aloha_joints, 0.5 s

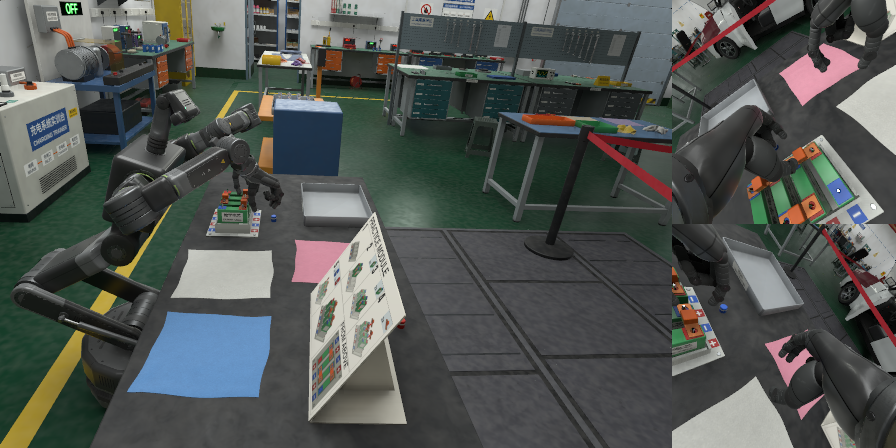R joints 151 67 -104 109 109 -72 9, 500 -262 963, 0 0 -100, 82 57 0, 49, tips 14 15 124, 24 79 125, 6 79 125, -10 40 66, -22 39 60. L joints 136 10 -81 112 82 -89 103, 428 -97 942, 0 -18 -98, -100 8 -2, 22, tips 15 -21 125, 15 -72 126, 6 -44 74, -10 -41 66, -22 -39 60. Torso joints 101. Base. Camera 606 -1497 1513, 9 90 -44, 100 -6 8
[2.370, 0.171, -1.418, 1.953, 1.424, -1.557, 1.798, 0.23, 0.015, -0.021, 0.125, 0.015, -0.072, 0.126, 0.006, -0.044, 0.074, -0.010, -0.041, 0.066, -0.022, -0.039, 0.060, 2.641, 1.169, -1.818, 1.909, 1.900, -1.261, 0.161, 0.51, 0.014, 0.015, 0.124, 0.024, 0.079, 0.125, 0.006, 0.079, 0.125, -0.010, 0.040, 0.066, -0.022, 0.039, 0.060, 0.101, 0.000, 0.000, 0.000]

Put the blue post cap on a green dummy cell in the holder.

[2.281, 0.309, -1.366, 1.881, 1.472, -1.404, 1.235, 0.24, 0.015, -0.021, 0.125, 0.015, -0.073, 0.126, 0.006, -0.044, 0.074, -0.010, -0.041, 0.066, -0.021, -0.039, 0.059, 2.641, 1.171, -1.818, 1.909, 1.900, -1.262, 0.160, 0.51, 0.015, 0.015, 0.124, 0.024, 0.079, 0.125, 0.006, 0.078, 0.125, -0.010, 0.040, 0.066, -0.021, 0.039, 0.060, 0.101, 0.000, 0.000, 0.000]
